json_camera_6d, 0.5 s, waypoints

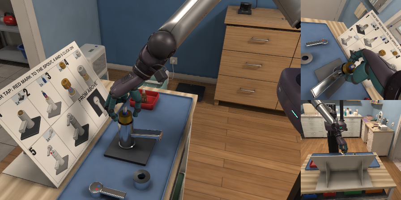R -77 44 783, 0 83 56, -98 12 -19, 45, tips 15 17 124, 23 77 125, 6 76 125, -10 40 66, -21 39 60. Base. Camera 614, 0 -83 -56
{"arm": {"position": [-0.077, 0.044, 0.783], "rotation": [0.222, 0.545, -0.809, -0.975, 0.121, -0.186], "gripper": 0.045, "thumb": [0.015, 0.017, 0.124], "index": [0.023, 0.077, 0.125], "middle": [0.006, 0.076, 0.125], "ring": [-0.010, 0.040, 0.066], "little": [-0.021, 0.039, 0.060]}, "base": [0.000, 0.000, 0.000]}

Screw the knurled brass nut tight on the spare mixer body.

{"arm": {"position": [-0.078, 0.044, 0.784], "rotation": [0.161, 0.550, -0.819, -0.987, 0.087, -0.136], "gripper": 0.022, "thumb": [0.015, 0.025, 0.123], "index": [0.024, 0.069, 0.125], "middle": [0.006, 0.069, 0.125], "ring": [-0.010, 0.040, 0.066], "little": [-0.021, 0.039, 0.060]}, "base": [0.000, 0.000, 0.000]}
